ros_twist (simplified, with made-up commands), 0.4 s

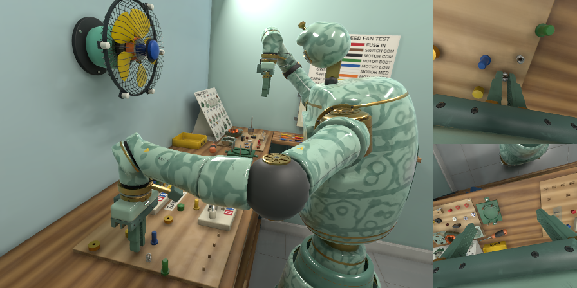R 333 -250 322, 0 0 -100, 0 100 0, 110. L 526 440 33, 1 0 -100, 1 100 0, 10. Base. Camera 250 873 426, 23 -93 -30, -96 -26 6

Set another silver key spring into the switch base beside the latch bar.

right_twist: {linear: {x: 0.000, y: 0.000, z: 0.000}, angular: {x: 0.00, y: 0.00, z: 0.00}}
right_gripper: {position: 0.110}
left_twist: {linear: {x: -0.034, y: -0.057, z: 0.120}, angular: {x: 0.00, y: 0.00, z: 0.00}}
left_gripper: {position: 0.000}
cmd_vel: {linear: {x: 0.000, y: 0.000}, angular: {z: 0.000}}
